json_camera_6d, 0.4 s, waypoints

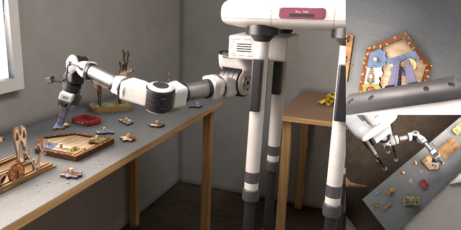R -413 22 1666, -32 91 24, 0 -26 97, 10. Base. Camera 1385, 1 -97 -25
{"arm": {"position": [-0.413, 0.022, 1.666], "rotation": [-0.946, -0.313, -0.083, 0.000, -0.257, 0.966], "gripper": 0.010}, "base": [0.000, 0.000, 0.000]}

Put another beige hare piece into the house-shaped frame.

{"arm": {"position": [-0.454, 0.042, 1.651], "rotation": [-0.941, -0.302, -0.151, -0.075, -0.250, 0.965], "gripper": 0.000}, "base": [0.000, 0.000, 0.000]}
